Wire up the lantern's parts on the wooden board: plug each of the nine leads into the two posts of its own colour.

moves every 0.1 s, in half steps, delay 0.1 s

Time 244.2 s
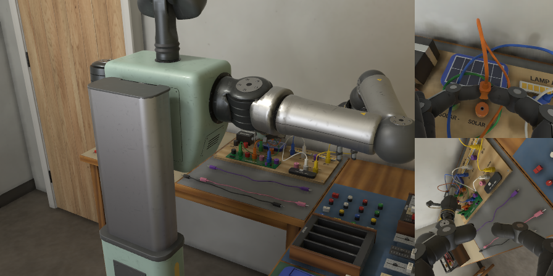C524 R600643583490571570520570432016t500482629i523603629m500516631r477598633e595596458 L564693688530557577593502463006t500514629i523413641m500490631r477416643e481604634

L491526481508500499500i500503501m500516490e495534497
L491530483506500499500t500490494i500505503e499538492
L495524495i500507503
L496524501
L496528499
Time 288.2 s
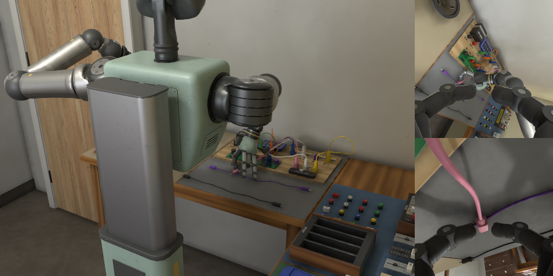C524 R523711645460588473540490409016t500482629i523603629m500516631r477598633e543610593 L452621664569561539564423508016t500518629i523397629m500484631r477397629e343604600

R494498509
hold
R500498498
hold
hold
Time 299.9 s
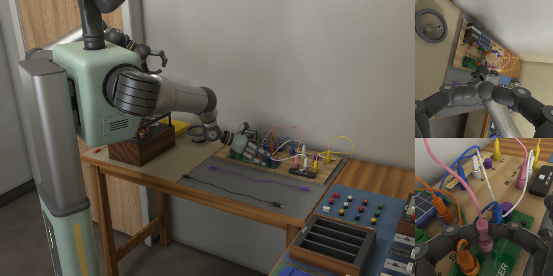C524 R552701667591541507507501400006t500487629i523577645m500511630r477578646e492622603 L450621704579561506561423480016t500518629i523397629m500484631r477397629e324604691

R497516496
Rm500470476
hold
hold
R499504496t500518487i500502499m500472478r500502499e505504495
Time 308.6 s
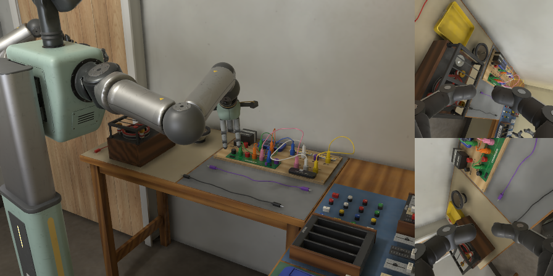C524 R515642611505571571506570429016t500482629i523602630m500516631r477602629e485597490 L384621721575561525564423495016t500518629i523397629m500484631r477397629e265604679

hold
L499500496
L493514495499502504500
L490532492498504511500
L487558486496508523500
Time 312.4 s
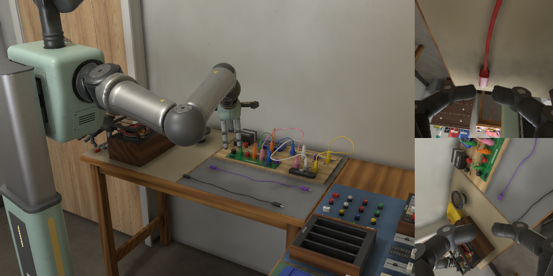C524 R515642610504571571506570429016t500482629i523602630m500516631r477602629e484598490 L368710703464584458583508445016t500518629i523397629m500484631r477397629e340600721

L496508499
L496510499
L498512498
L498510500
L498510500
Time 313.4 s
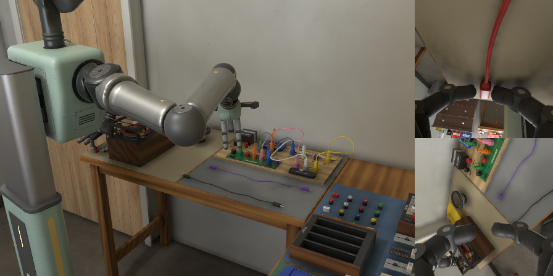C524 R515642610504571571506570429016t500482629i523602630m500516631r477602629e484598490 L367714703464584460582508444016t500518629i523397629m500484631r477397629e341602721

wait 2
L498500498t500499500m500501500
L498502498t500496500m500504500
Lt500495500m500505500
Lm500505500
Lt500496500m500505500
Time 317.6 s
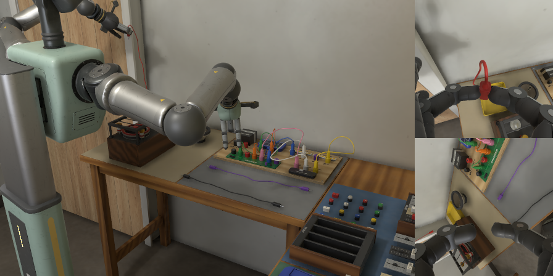C524 R515642611504571571506570429016t500482629i523602630m500516631r477602629e485598490 L409588759565554553563498423007t500514628i523421645m500490630r477422645e294575707

L521430529518502485500
L514448520512500490500t500494496m500510494e506488501
L508468513507500495500e504488499
L503484504504500497500
L500494500502500498500
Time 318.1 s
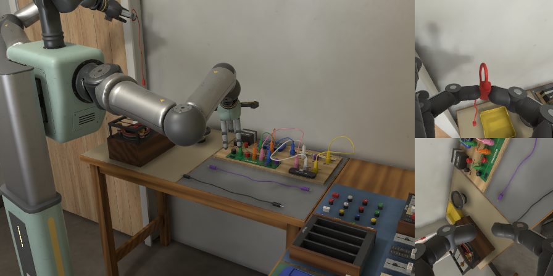C524 R515642610504571571506570429016t500482629i523602630m500516631r477602629e485598490 L413576764570544557563501422007t500514628i523421645m500490630r477422645e296573707

hold
hold
hold
hold
L497500496
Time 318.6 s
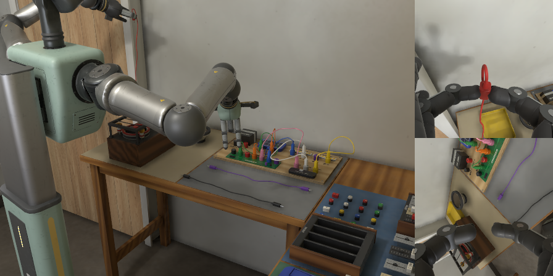C524 R515642611504571571506570429016t500482629i523602630m500516631r477602629e485598490 L413576765570543557563501422007t500514628i523421645m500490630r477422645e296573707

hold
L497498496
hold
hold
hold
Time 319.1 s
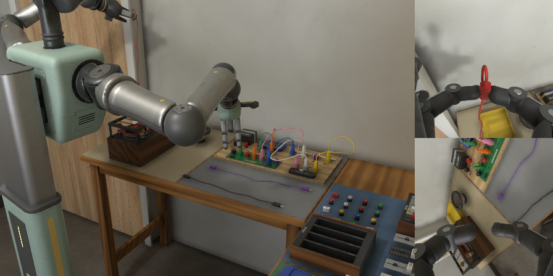C524 R515642610504571571506570429016t500482629i523602630m500516631r477602629e485598490 L413576764570543557563501422007t500514628i523421645m500490630r477422645e295573707

hold
hold
L507498482
L518498464498500502500
L533498437497500505500
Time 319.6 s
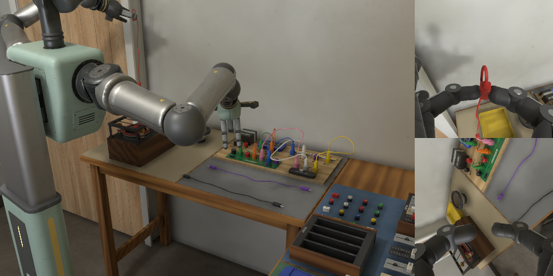C524 R515642611504571571506570429016t500482629i523602630m500516631r477602629e485598490 L415576761570544557563501422007t500514628i523421645m500490630r477422645e297572707

L547496414495500507500
L555496402494500509500
L557496400492500510500e566434504
L557496400492500510500t500492495m500512493e569430500
L557498398492500510500t500493496m500511494e576428494
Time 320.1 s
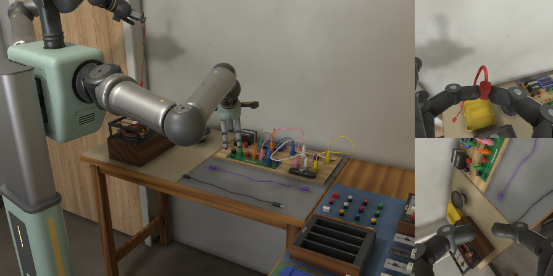C524 R515642610504571571506570429016t500482629i523602630m500516631r477602629e485598490 L429576736566552554563501422007t500514628i523421645m500490630r477422645e312557709

L555498399491500508500t500491495m500514492e573418477
L555498401493500507500t500490494m500516490e568408459
L555496401494502509500t500488493m500518489e575414456
L553496399492502510500t500487492m500520487e579424451
L555496401492500510500t500488492i500501500m500519487r500501500e579428443
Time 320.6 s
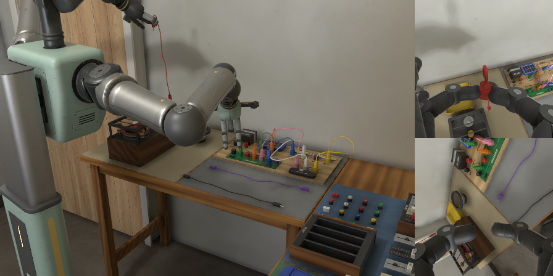C524 R515642610504571571506570429016t500482629i523602630m500516631r477602629e485598490 L445576709562561550562501422006t500513628i523421645m500490630r477422645e332534699

L553498403492500510500m500520486e581442443
L553504401491500508500i500501500m500519487e581454444
L551512403493502507500t500491495i500503501m500514492r500502501e576456435
L547534414494502509500t500494496m500510494e575468442
L539558426492500510500i500501500r500501500e576490462
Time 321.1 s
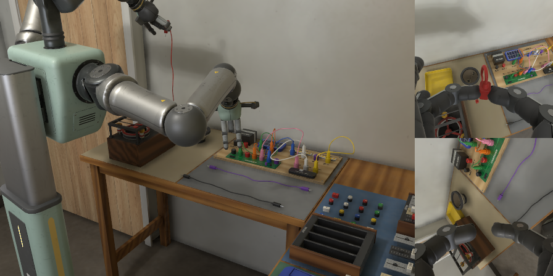C524 R515642610504571571506570429016t500482629i523602630m500516631r477602629e485598490 L460579683556569546563501422006t500513628i523424646m500489630r477424646e353521682

L529584446490500510500r500499499e573510489
L518598466490502510500i500499500r500498499e566522504
L511606480492502510500e561530511
L507606482492500510500e559536514
L507608480490500510500e561540513
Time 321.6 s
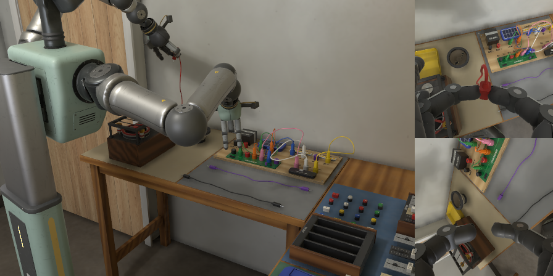C524 R515643611504571571506570429016t500482629i523602630m500516631r477602629e485598490 L466607673548578540563501422007t500514628i523423646m500490630r477423645e371527682

L509606480490500510500e561542511
L511608484492500510500e563552513
L516606485493502507500i500499499e564564519
L528604489493504505500
L543598492492506503500
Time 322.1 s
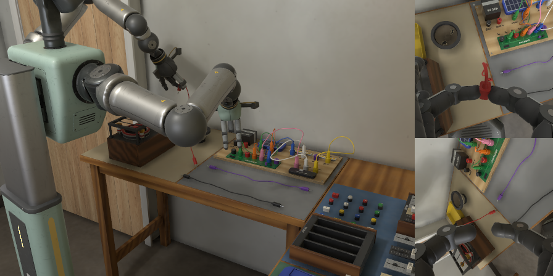C524 R515642610504571571506570429016t500482629i523602630m500516631r477602629e485598490 L471636668542585533561500421007t500514628i523423645m500490630r477423645e388542685

L558588497496510499500t500493496m500511494
L571578501499514494500t500491495m500514492
L580568504500516490500t500490494m500516490
L585562507502518487500t500489493m500518489
L587556509502518487500t500487492m500520487
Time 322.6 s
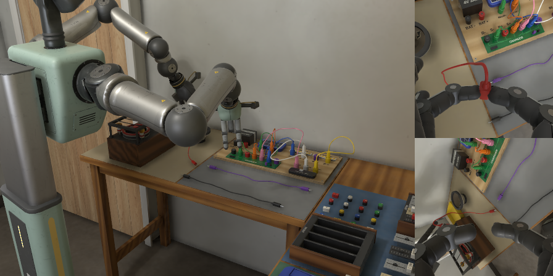C524 R515643610504571571506570429016t500482629i523602630m500516631r477602629e485598490 L491658668549583525551496414006t500514628i523422645m500490630r477423645e402560685

L587556511503518485500t500486491m500522485
L585556511505520483500
L583556511505522481500t500485490m500523484
L580558514506526479500e516590507
L574560517509528474500e505608517
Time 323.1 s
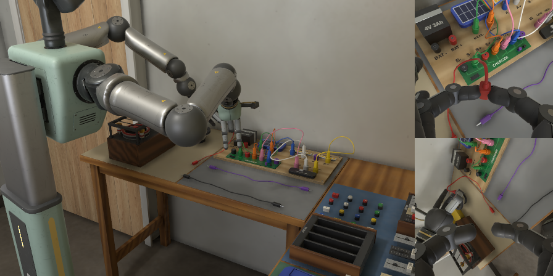C524 R515643610504571571506570429016t500482629i523602630m500516631r477602629e485598490 L516675670565574517532494405006t500513628i523422645m500490631r477423645e410580684

L569560524511528472500e503610514
L569558524513528471500e503610495
L568550518513524473500
L561542513510518478500
L546524506507512484500
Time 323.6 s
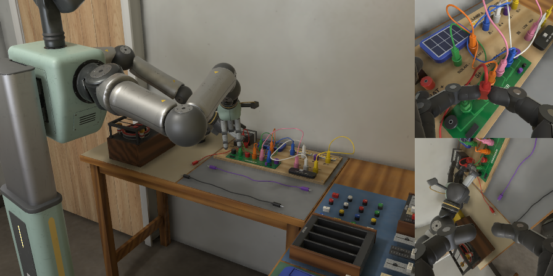C524 R515642610504571571506570429016t500482629i523602630m500516631r477602629e484598490 L535691674582557507509499400006t500513628i523422645m500489631r477423645e412606680

L527512505504508489500
L513502504503504493500t500486491i500501501m500522486
Lt500490494i500502501m500516491r500502501
Lt500493496i500503501m500512494
Li500501500r500501500
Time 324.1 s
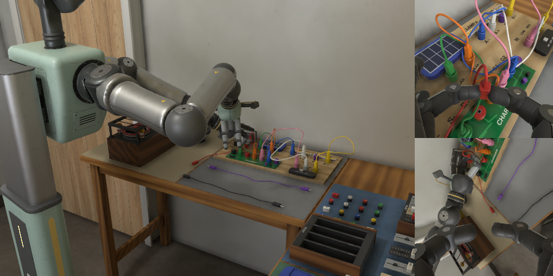C524 R515642610504571571506570429016t500482629i523602630m500516631r477602629e485598490 L540692675585553505505501400006t500513629i523424646m500490631r477424646e414612676

Lr500499500
Li500498500
L496496501
L496496503
hold
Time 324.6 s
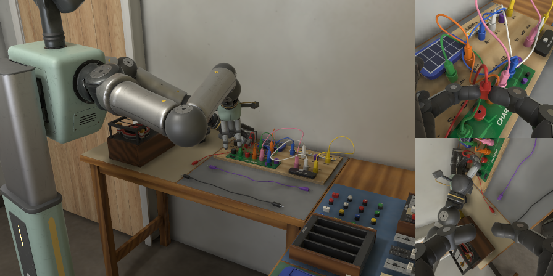C524 R515642610504571571506570429016t500482629i523602630m500516631r477602629e485598490 L540692675585553505505501400006t500514629i523422646m500490631r477423646e414612676

L496496501
hold
hold
Re502482502 L497502496502500502500
L497506494
L496514491502500502500e500524480
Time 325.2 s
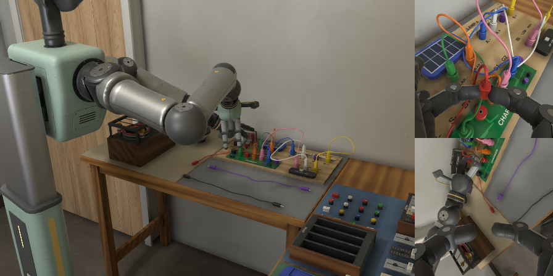C524 R515642610504571571506570429016t500482629i523602630m500516631r477602629e484596490 L540693675584553505505502400006t500514629i523422646m500490631r477423646e414612674

L495524495e499536482
L496526499
L496526503
L500514510
L501502518
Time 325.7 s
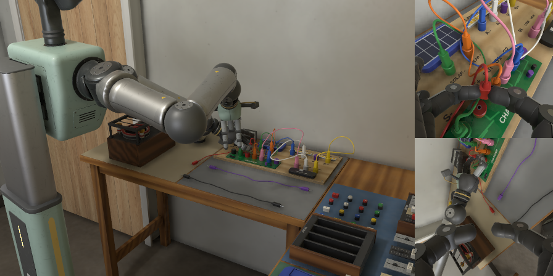C524 R515643610504571571506570429016t500482629i523602630m500516631r477602629e484596490 L540700675584554506505503400006t500514629i523423646m500490631r477423646e414620669

L502490522
L501486518
L503486516
L501490514
L496478503
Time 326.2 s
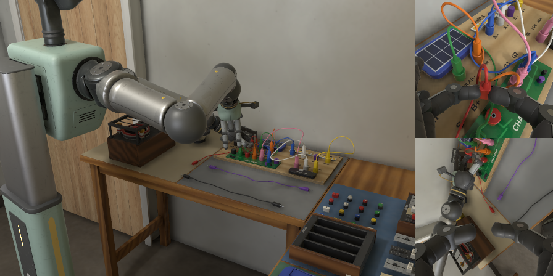C524 R515642610504571571506570429016t500482629i523602630m500516631r477602629e484596490 L542698680584554506505502400006t500514629i523423646m500490631r477423646e414622666

L493464495
L490466488
L487482482
L488490480498500498500
L489494482497500496500
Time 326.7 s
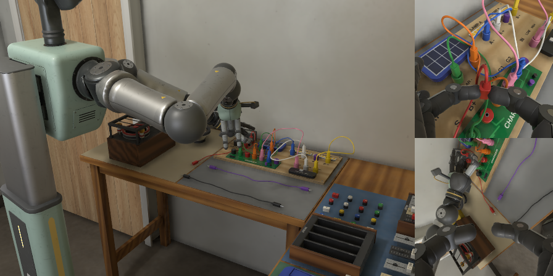C524 R515642610504571571506570429016t500482629i523602630m500516631r477602629e484596490 L540692677584553506505502400006t500514629i523423646m500490631r477423646e413613674

L492498487498500498500
hold
hold
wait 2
L495502497502500498500
L497508494504500497500
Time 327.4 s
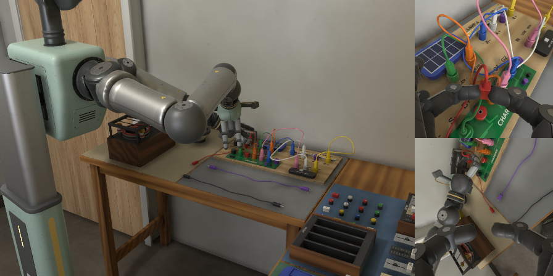C524 R515642610504571571506570429016t500482629i523602630m500516631r477602629e484596490 L540692675585553505505501400006t500514629i523423646m500490631r477423646e413613675

L497518492
L497520494
L497522496
L496522501
L500512510
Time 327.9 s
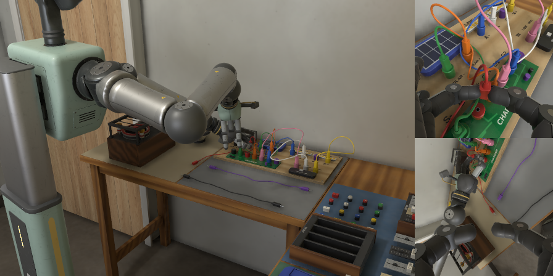C524 R515642610504571571506570429016t500482629i523602630m500516631r477602629e484596490 L540698674585552506505502400006t500514629i523423646m500490631r477423646e413619670

L504500522
L502490524
L501486518
L501486516
L500490512
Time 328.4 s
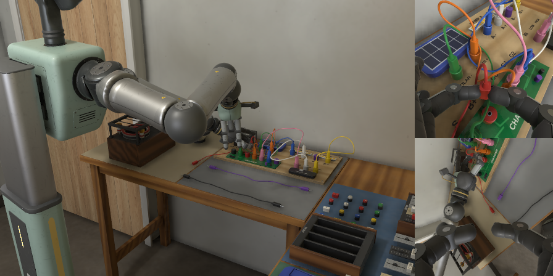C524 R515642610504571571506570429016t500482629i523602630m500516631r477602629e484596490 L542698679585552506505502400006t500514629i523423646m500490631r477423646e414622667

L496478503
L495466493
L490468488
L487482482
L486490480498500500500
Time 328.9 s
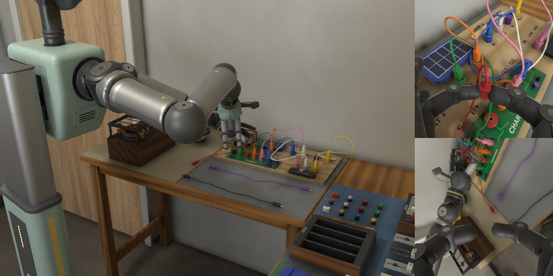C524 R515642610504571571506570429016t500482629i523602630m500516631r477602629e484596490 L541693678585552506505503400006t500514629i523423646m500490631r477423646e413614674

L489494482496500503500
L492496487
hold
hold
L496496501
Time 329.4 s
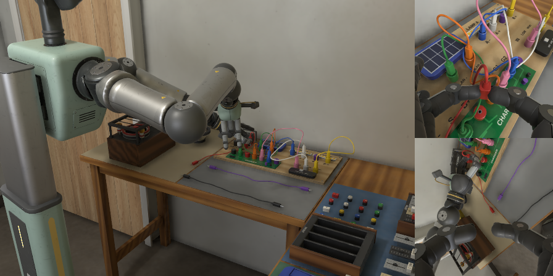C524 R515642610504571571506570429016t500482629i523602630m500516631r477602629e484596490 L540692675585553505506501400006t500514629i523423646m500490631r477423646e413613675

L494498501t500491495i500499499m500513492r500499499
L490508502t500490494m500515491
L486518501502502498500i500500499
L484522501
L484522501504500499500
L488518502
